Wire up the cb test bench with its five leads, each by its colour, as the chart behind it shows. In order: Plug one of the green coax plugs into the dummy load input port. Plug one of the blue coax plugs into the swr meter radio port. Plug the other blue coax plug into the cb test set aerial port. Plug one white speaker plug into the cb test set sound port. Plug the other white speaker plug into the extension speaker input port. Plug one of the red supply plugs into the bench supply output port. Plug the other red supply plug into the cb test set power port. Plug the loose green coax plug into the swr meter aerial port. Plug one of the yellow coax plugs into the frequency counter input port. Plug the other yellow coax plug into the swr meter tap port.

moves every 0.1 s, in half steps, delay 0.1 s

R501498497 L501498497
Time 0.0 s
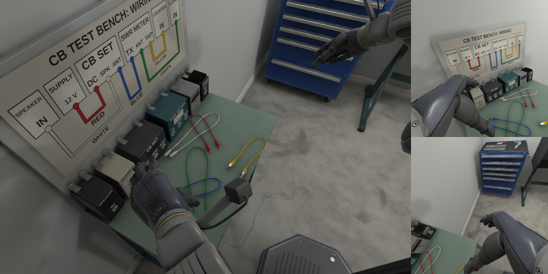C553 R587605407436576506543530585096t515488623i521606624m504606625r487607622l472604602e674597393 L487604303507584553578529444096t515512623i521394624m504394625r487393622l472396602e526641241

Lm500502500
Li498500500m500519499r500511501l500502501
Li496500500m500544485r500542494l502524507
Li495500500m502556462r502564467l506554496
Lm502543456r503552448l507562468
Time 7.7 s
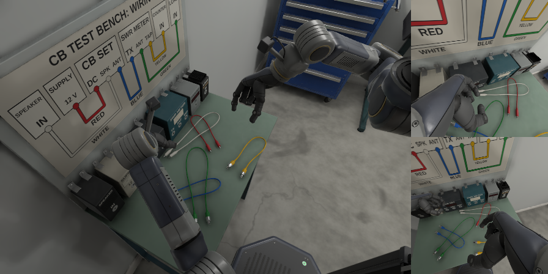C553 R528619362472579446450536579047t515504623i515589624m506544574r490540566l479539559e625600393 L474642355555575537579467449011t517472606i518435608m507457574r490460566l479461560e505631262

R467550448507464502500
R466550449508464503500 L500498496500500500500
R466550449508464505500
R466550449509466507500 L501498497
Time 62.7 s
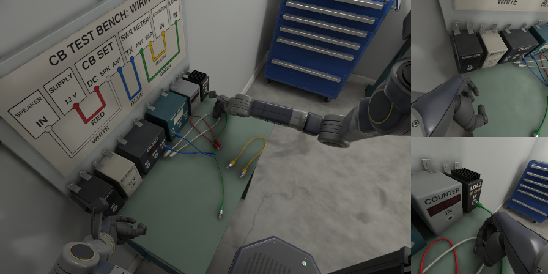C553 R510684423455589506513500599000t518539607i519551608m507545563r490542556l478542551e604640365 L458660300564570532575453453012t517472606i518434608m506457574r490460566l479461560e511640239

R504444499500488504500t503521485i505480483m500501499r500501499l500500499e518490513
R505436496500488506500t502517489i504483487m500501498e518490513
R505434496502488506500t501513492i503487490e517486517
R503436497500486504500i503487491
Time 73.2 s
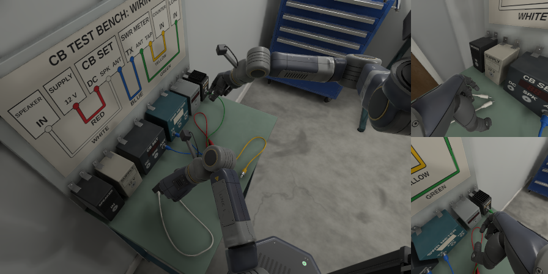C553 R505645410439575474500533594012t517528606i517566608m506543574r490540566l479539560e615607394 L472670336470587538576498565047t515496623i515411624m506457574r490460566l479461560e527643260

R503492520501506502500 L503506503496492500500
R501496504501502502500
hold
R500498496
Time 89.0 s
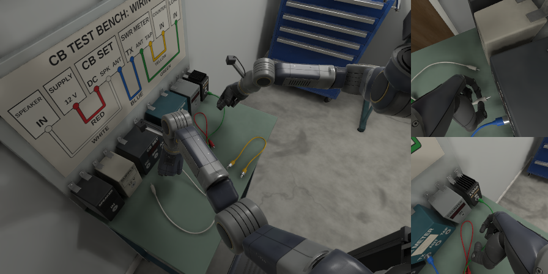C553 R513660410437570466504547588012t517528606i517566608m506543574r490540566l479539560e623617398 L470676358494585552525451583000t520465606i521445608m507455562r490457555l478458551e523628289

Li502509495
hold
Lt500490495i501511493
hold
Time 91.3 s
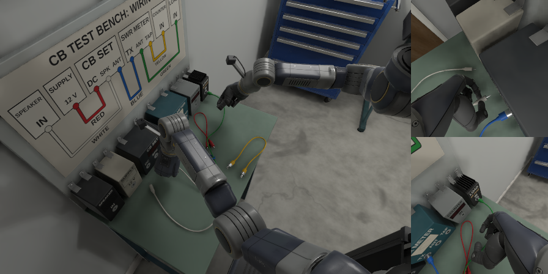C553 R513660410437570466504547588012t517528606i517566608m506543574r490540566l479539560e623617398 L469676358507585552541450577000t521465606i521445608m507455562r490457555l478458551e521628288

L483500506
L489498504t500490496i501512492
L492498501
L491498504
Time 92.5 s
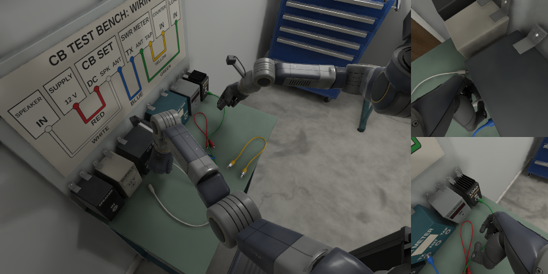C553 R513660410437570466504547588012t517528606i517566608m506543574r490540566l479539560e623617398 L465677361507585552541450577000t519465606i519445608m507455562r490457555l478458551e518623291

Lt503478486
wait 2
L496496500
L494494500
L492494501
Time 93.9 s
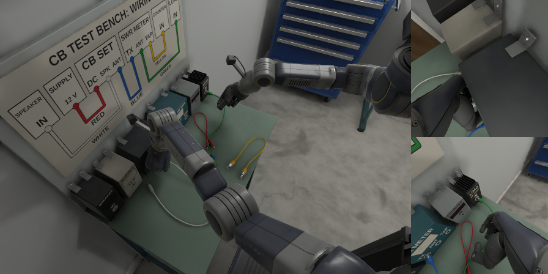C553 R513660410437570466504547588012t517528606i517566608m506543574r490540566l479539560e622617398 L462677362507585551540450577000t518464606i519445608m507455562r490457555l478458551e516618294

L499494498t502483491i504518485
Li505519484
L499496498t502481489i505520483
hold
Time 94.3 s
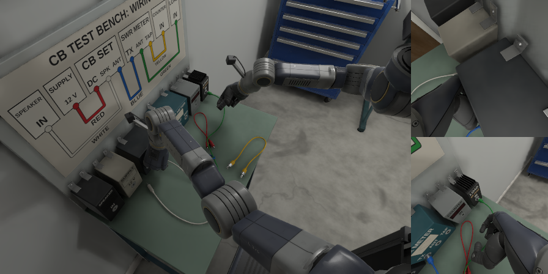C553 R513660410437570466504547588012t517528606i517566608m506543574r490540566l479539560e623617398 L461676363507585552541450577000t519461605i519449607m507455562r490457555l478458551e515617295

Lt503481488
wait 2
L499500496
L500502494
L502502493
L502502493
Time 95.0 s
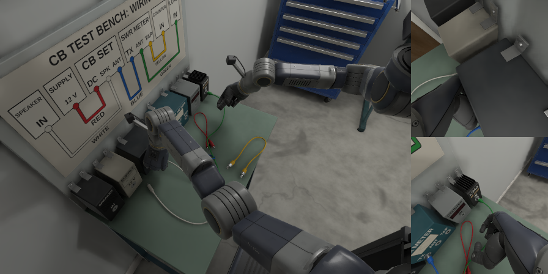C553 R513660410437570466504547588012t517528606i517566608m506543574r490540566l479539560e623617398 L460676363507585552541450576000t519461605i519449607m507455562r490457555l478458551e516618294

Lt502483490i505519483
Lt502487493i504516486m500500499r499499499l500499500
Lt501492496i503512490l500499499
L503498497t500496498i502509492
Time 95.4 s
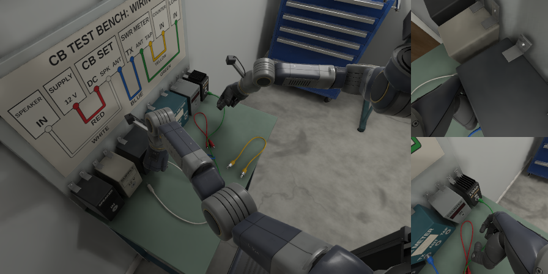C553 R513660410437570466504547588012t517528606i517566608m506543574r490540566l479539560e623617398 L460677362507585552541450576000t519461605i519449607m507455562r490457555l478458550e516618294

Lt500499500i501506495m500500501r500500501l500501501
L503498497t499501500i500503497m500501503r500501502l501501502
L512498491i500502498m500501505r500502504l501502504
L520498486
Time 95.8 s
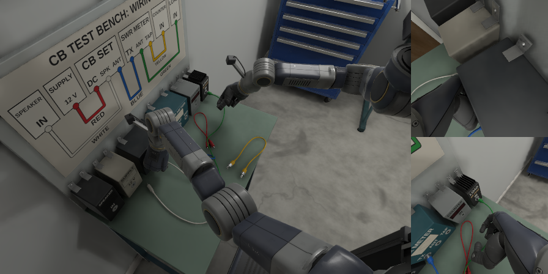C553 R513660410437570466504547588012t517528606i517566608m506543574r490540566l479539560e623617398 L461677362507585552541450577000t519462605i519449607m507455562r490457555l478458550e516618294

L524498484t500498500i501504498m500501504r500501504l501501503
L526498484
L526498484m500500502
L526498484l500500501
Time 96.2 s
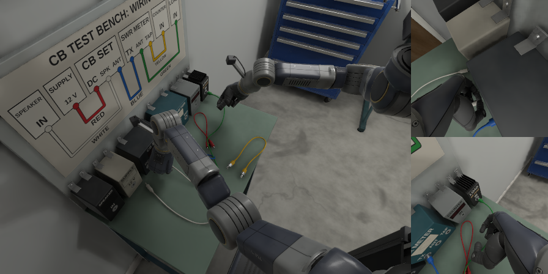C553 R513660410437570466504547588012t517528606i517566608m506543574r490540566l479539560e623617398 L465676360507585552541450577000t519462606i520449607m507457568r490459560l479460555e519624290

L524500484
L523500487m500500501
L514498491
hold
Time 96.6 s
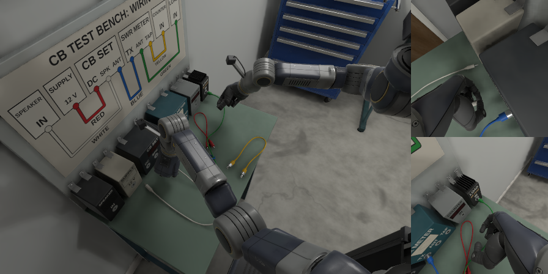C553 R513660410437570466504547588012t517528606i517566608m506543574r490540566l479539560e623617398 L470676357507585552541450577000t519462606i520450607m507456569r490458561l478460555e522629287

L501498497
hold
hold
hold
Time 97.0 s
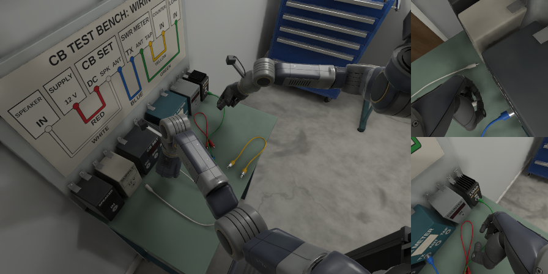C553 R513660410437570466504547588012t517528606i517566608m506543574r490540566l479539560e623617398 L471676357507585552541450577000t519463606i520449607m507456569r490458561l478460555e523630287

hold
L502498499
hold
hold
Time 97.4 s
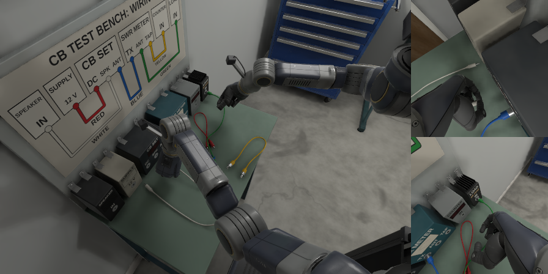C553 R513660410437570466504547588012t517528606i517566608m506543574r490540566l479539560e623617398 L471676357507585552541450577000t519463606i520449607m507456569r490458561l478460555e523630287

hold
L500500496498500505500
L498500494495500508500
L499500496494500511500
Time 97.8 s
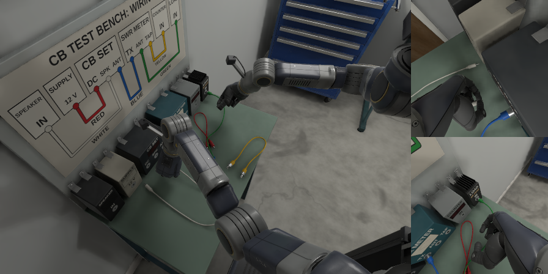C553 R513660410437570466504547588012t517528606i517566608m506543574r490540566l479539560e623617398 L471677357505586551542452577000t519463606i520449607m507456569r490458561l478460555e523630287

L499500496492498514500
L500502494492498514500
L500502494492500514500
L498502494492500512500
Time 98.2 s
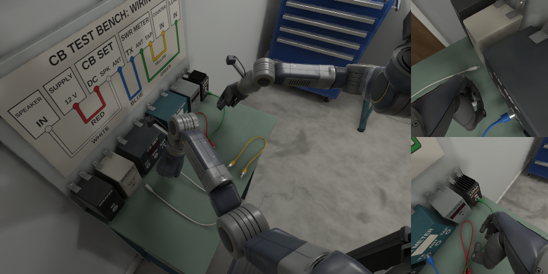C553 R513660410437570466504547588012t517528606i517566608m506543574r490540566l479539560e623617398 L470677356496589546545461580000t519463606i520449607m507456569r490458561l478460555e524630287

L498502494492498512500
L498500494492498514500
L498502494492500514500
L500502494492500512500
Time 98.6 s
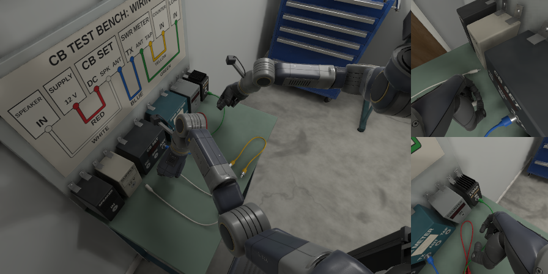C553 R513660410437570466504547588012t517528606i517566608m506543574r490540566l479539560e623617398 L469678355487591540548471583000t519463606i520449607m507456569r490458561l478460555e524630288

L498502494492498514500
L499502496492498514500
L500502496492500512500
L498502494492500512500
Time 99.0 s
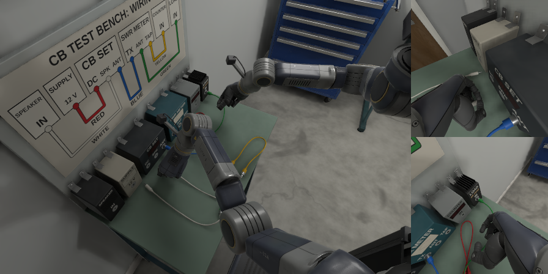C553 R513660410437570466504547588012t517528606i517566608m506543574r490540566l479539560e623617398 L468679355478592534550481584000t519463606i520450607m507456569r490458561l478460555e525629289

L498502494494500513500
L500502494494500511500
L500504496493498509500
L501506497495498508500
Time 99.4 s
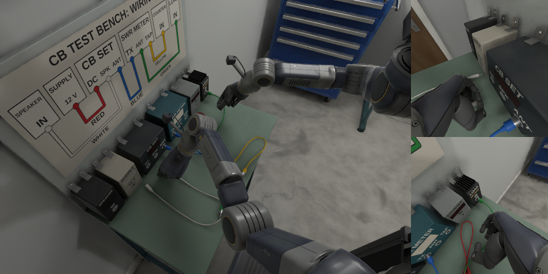C553 R513660410437570466504547588012t517528606i517566608m506543574r490540566l479539560e623617398 L467680354471591528551490585000t519463606i520449607m507456569r490458561l478460555e526629290

L501508497497500510500
L500510496497500508500
L500510496497500508500
L501510497497500508500
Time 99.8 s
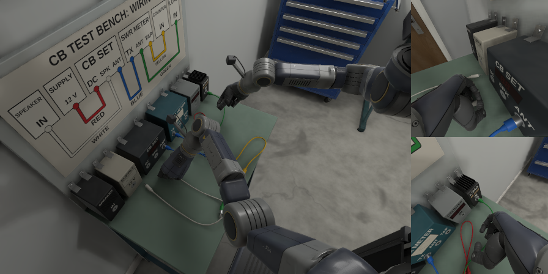C553 R513660410437570466504547588012t517528606i517566608m506543574r490540566l479539560e623617398 L467682354465590525551496586000t519463606i520449607m507456569r490458561l478460555e527628291

L501510497497500508500i500503498
Lt500499500i500501500
Lt500501500i500499500
Lt500502500i500498500
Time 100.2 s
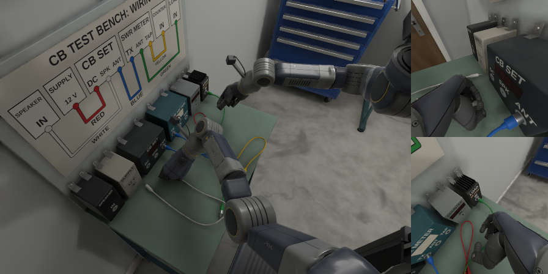C553 R513660410437570466504547588012t517528606i517566608m506543574r490540566l479539560e623617398 L467683354461589523551500586000t519463606i519449608m507456569r490458561l478460555e527627293

Lt500504500i500496500
Lt500505500i500494500
Lt500509501i499488500m500500502r500500502l500500502
Lt499505501i498490500m500500504r500501503
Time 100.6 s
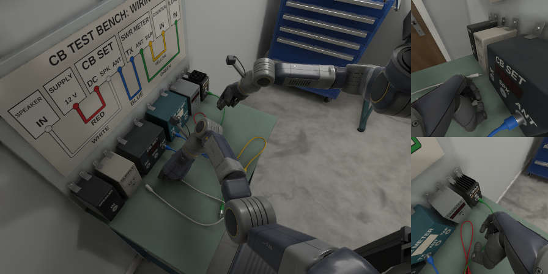C553 R513660410437570466504547588012t517528606i517566608m506543574r490540566l479539560e623617398 L467684354461589523551500586000t519466606i519445607m507456569r490458561l478460555e527627293

Lt499503500r500502503
Lm499500503r500501503l500500502
hold
hold
Lr500500501l501501501
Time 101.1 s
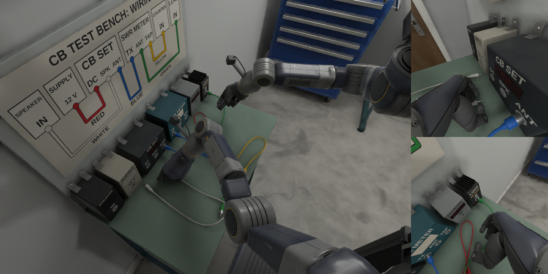C553 R513660410437570466504547588012t517528606i517566608m506543574r490540566l479539560e623617398 L467684354461589523551500586011t518471606i518435608m506456574r490460566l478461559e527627293

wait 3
L501496497
L503482497
L509468495501500502500
L530468489505500507500
L549474483506500511500
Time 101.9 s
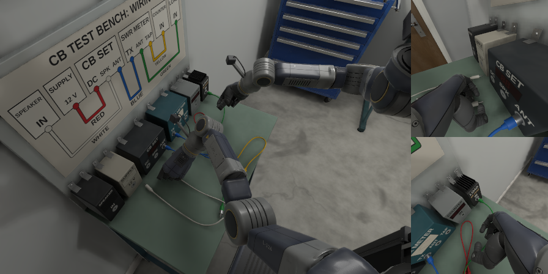C553 R513661410437570466504547588012t517528606i517566608m506543574r490540566l479539560e623617398 L468680353461589524551500586011t518471606i518435608m506456574r490460566l479461560e527629292

L550480485506500511500
L536486488505500507500
L519494493501500504500
hold
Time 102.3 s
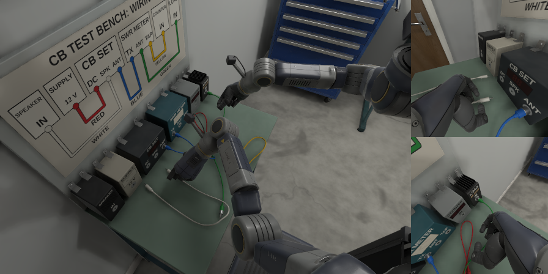C553 R513660410437570466504547588012t517528606i517566608m506543574r490540566l479539560e623617398 L476676351455585527551500586011t518471606i518435608m506456574r490460566l479461560e532635285

hold
L501498497
L501496497
L500484496501502502500
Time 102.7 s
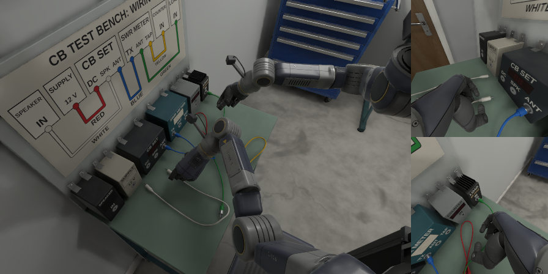C553 R513661410437570466504547588012t517528606i517566608m506543574r490540566l479539560e623617398 L477676351454585527551500586011t518471606i518435608m506456574r490460566l479461560e532635285

L499474496503506503500
L496484495503512501500
L493500494499514498500
L496514495497510499500
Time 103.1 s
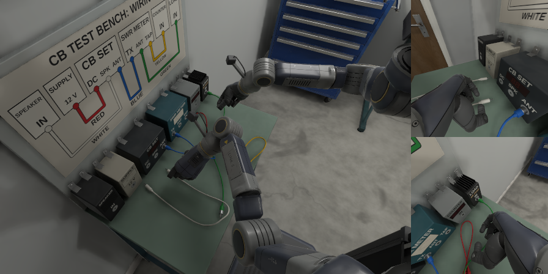C553 R513660410437570466504547588012t517528606i517566608m506543574r490540566l479539560e623617398 L477672351455584530555500583011t518471606i518435608m506456574r490460566l479461560e532637283

L499520498499506498500
L500514496
L500504496
hold
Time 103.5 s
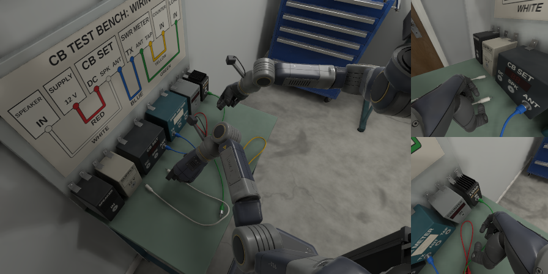C553 R513660410437570466504547588012t517528606i517566608m506543574r490540566l479539560e623617398 L476676351458585532560500580011t518471606i518435608m506456574r490460566l479461560e532638281

L501498497
L499500498
L489512498
L476522498
L476526498
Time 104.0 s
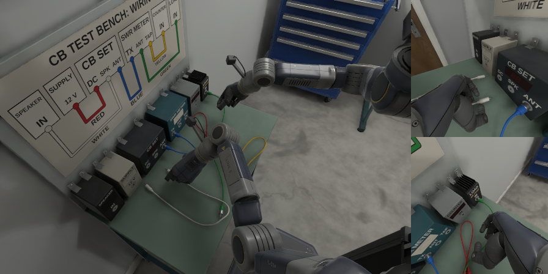C553 R513660410437570466504547588012t517528606i517566608m506543574r490540566l479539560e623617398 L475678351458585532560500580011t518471606i518435608m506456574r490460566l479461560e531638281

L484526498
L492524497
L499520496
L501512497
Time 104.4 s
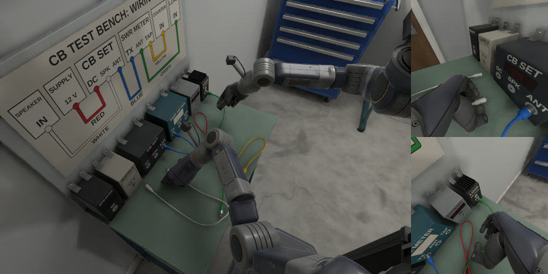C553 R513660410437570466504547588012t517528606i517566608m506543574r490540566l479539560e623617398 L471683351458585532559500580011t518471606i518435608m506456574r490460566l479461559e530637282

hold
hold
hold
L501502497t499495500i500504500
hold
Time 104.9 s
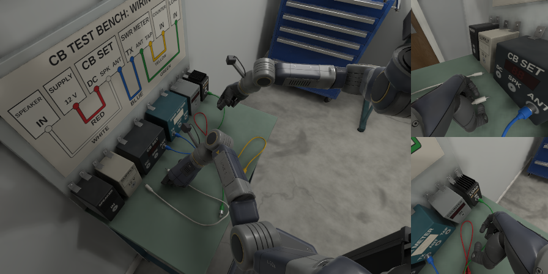C553 R513660410437570466504547588012t517528606i517566608m506543574r490540566l479539560e623617398 L471684351458585532560500580010t518471606i518435607m506456574r490460566l479461559e531637282

hold
Lt500498500i501504500
Li501504501
Lt500498501i501504501
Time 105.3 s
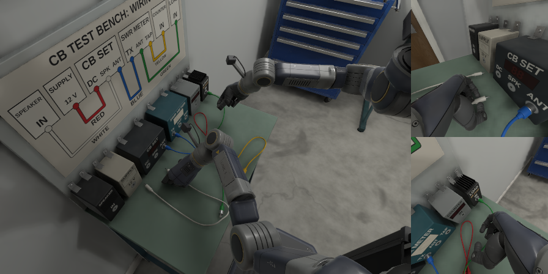C553 R513660410437570466504547588012t517528606i517566608m506543574r490540566l479539560e623617398 L471684351458585532560500580003t518466606i518440607m506456574r490460566l479461559e531637282

Lt499498500i500504500
L501498497i499500500
L501490497t500492496i501509495m500500499r500500499l500500499
L501480497t502483490i503517489m500500497r500500497l500500497
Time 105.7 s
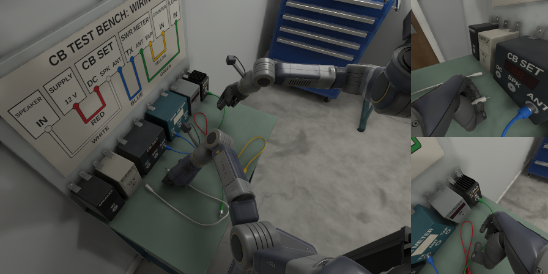C553 R513660410437570466504547588012t517528606i517566608m506543574r490540566l479539560e623617398 L471684351458585532560500580001t517465606i518442608m506456574r490460566l479461559e531637282

L501472497t503482489i504518488l501500497e491496499
L502470495t502486492i503514492m500500497r500500497l501499497
L500472496t501490495i501510495m500500497r500500497l501499497
L501476497m500500497
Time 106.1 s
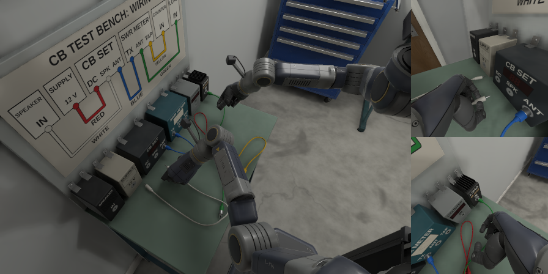C553 R513660410437570466504547588012t517528606i517566608m506543574r490540566l479539560e623617398 L472678350458585532560500580000t518464606i519444607m506456570r490460563l479460556e529637281

L500484500i502510494m500500497r500500497l500500498
Lm500500497r500499497l500500498
hold
Lm500500497r500499497l500499498
R502498499500498500500 L501498497500498500500
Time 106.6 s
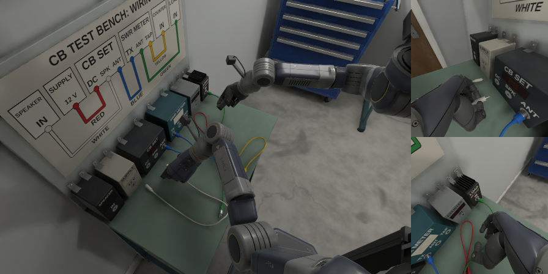C553 R513660410437570466504547588012t517528606i517566608m506543574r490540566l479539560e623617398 L471676351458585532560500580000t518464606i519444608m506456566r490460559l479460553e529637281

R507498506500492500500 L501494497503498497500
R510498515500486500500 L503488501507496491500m500499498r500499499l500499499
R516498526500478500500 L504488500513494482500
R520498535500472500500 L507488502515492477500
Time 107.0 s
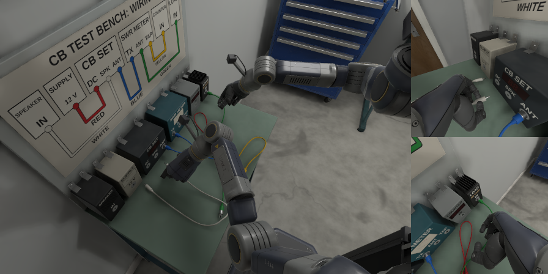C553 R514660412439570463499547588012t517528606i517566608m506543574r490540566l479539560e624616398 L472675351460586533558496581000t518464606i519444608m506456564r490459557l478459552e529636282

R524498540500470500500 L508494503516492475500r499499499
R521498537500470500500e507474512 L507496506519494476500
R515498528501476502500e502480510 L500500506520494475500
R511496517501484502500 L497502508520494475500
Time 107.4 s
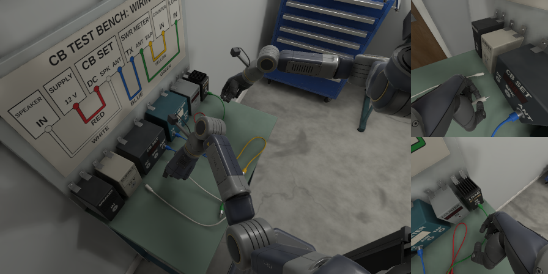C553 R519661420449570450481547586012t517528606i517566608m506543574r490540566l479539560e627610400 L474674353473587542551476583000t518464606i519444608m506455563r490458556l478458551e528636282

R507498506500492500500 L488504513521494477500
L480508516520496480500
L476510516513498484500
L475508514509498490500
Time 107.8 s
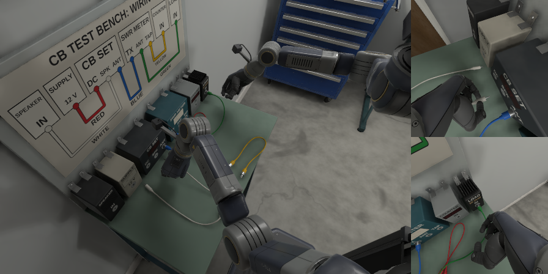C553 R520660422452569446474547584012t517528606i517566608m506543574r490540566l479539560e627609401 L471675357486583554541455579000t518464606i519444608m506455563r489458556l478458551e526634283

L486502508
hold
hold
hold
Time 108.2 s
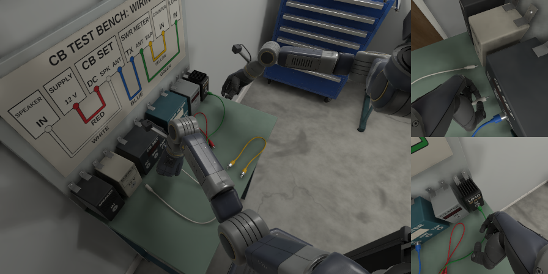C553 R520661422452569446474547584012t517528606i517566608m506543574r490540566l479539560e627609401 L468676359489581557539450578000t518464606i519444608m506455563r489458556l478458551e524632285

L501500497
hold
L496498500
L489498504
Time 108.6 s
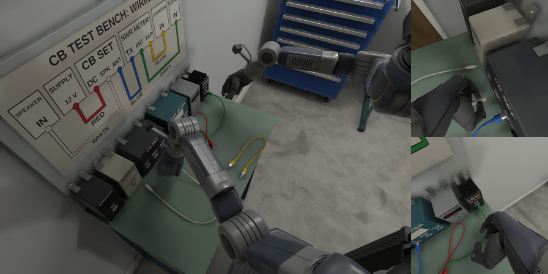C553 R520661422452569446474547584012t517528606i517566608m506543574r490540566l479539560e627609401 L468676359489581557539450578000t518464606i519444608m506455563r489458556l478458551e524632285

L487500505
L489500504
L491500504
L492498501
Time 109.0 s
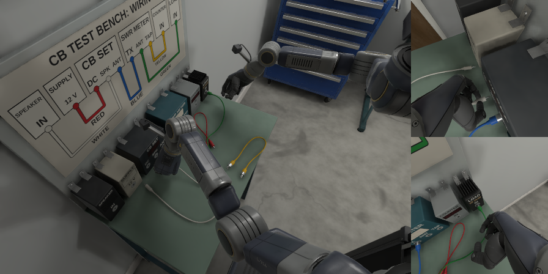C553 R520661422452569446474547584012t517528606i517566608m506543574r490540566l479539560e627609401 L466676360489581557539450578000t518464606i519444608m506455563r489458556l478458551e523630286

L494496500
L492498501
L494500500
Lt502489494i502512493r500499500
